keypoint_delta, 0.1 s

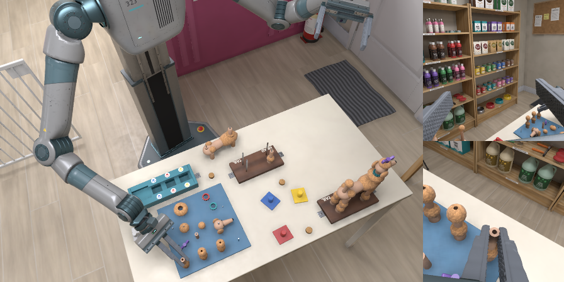R -186 1136 250, 60 62 -50, -64 0 -77, 13. L 336 679 781, -32 7 -94, -94 -13 31, 128. Base. Camera 2018, -7 84 54, 100 8 0

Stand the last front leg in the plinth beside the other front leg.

R500483500491499489508499510 L500500500500500500500500500 B500500500
